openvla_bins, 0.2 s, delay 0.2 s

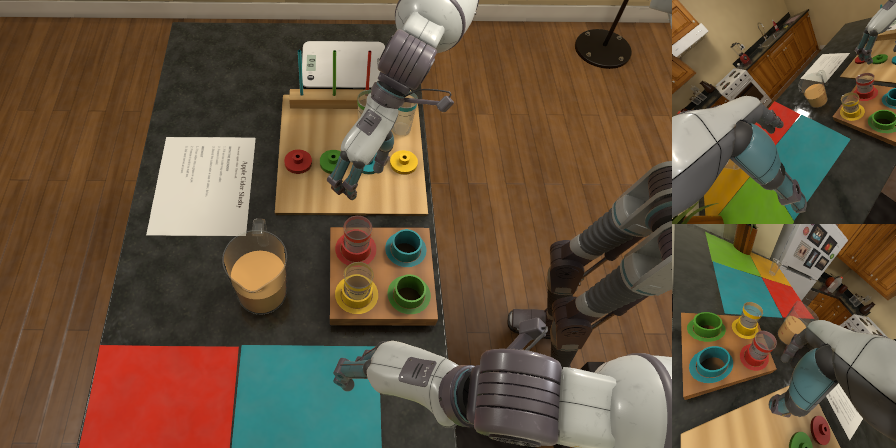R 56 -92 1216, -2 54 84, -71 59 -39, 65, tips 21 15 153, 30 101 154, 5 101 155. L 88 235 836, 0 53 85, 90 36 -23, 119, tips 21 14 152, 30 -130 154, 6 -130 154. Base. Camera 1125, 1 -54 -84

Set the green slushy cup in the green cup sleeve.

132 97 150 128 128 128 141 128 128 128 128 128 128 128 128 128 128 128 128 128 128 128 255 128 128 128 128 128 128 128 128 128 128 128 128
